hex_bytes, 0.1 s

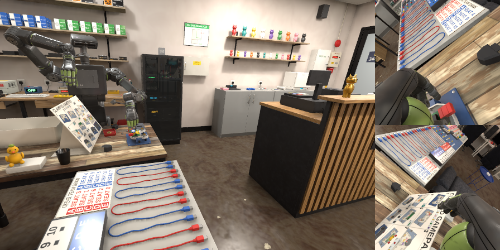R -710 137 1131, 0 100 0, 41 0 -91, 96, tips 15 -12 123, 21 106 124, 4 106 125, -13 107 122, -28 104 102. L -360 415 1076, 0 100 0, -37 0 93, 19, tips 16 -23 124, 15 -71 126, 6 -43 74, -10 -40 66, -22 -39 60. Base. Camera 1244, 1 32 95, 100 -4 0

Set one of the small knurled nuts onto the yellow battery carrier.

8008008008008008000008008008008008008008008008008008008008008008007FC8727D17FC8047B5DA880080080080081A7F3800800800800800800800800800800800800
